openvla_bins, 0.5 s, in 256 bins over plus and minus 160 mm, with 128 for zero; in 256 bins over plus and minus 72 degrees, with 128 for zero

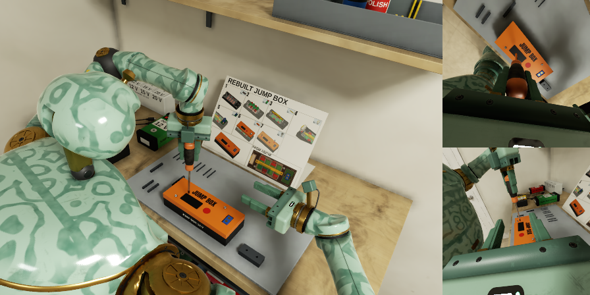R 79 115 809, -80 -35 48, 59 -46 66, 50. L -88 21 881, -7 78 63, 100 10 -1, 29. Base. Camera 804, 5 -79 -61

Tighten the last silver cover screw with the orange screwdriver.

128 128 128 128 128 128 117 158 134 123 136 52 67 0 128 128 128
